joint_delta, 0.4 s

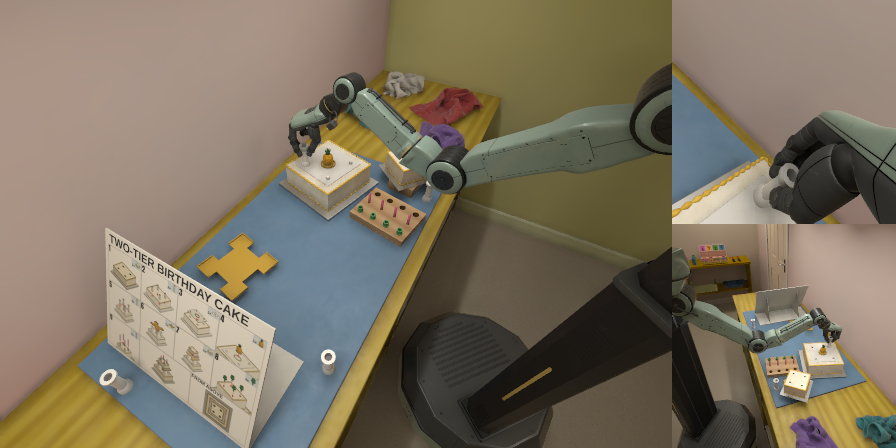R joints -32 42 74 12 -77 -16, 678 450 160, 5 5 -100, 64 76 7, 8, tips 19 42 148, 32 69 150, 8 70 148, -13 52 68. Torso joints 619. Base. Camera -168 654 790, 62 -23 -75, -35 -94 -1

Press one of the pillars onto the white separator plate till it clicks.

R499500484498504498492t504528489i496484494m499489495r500500500 T498 B500500500
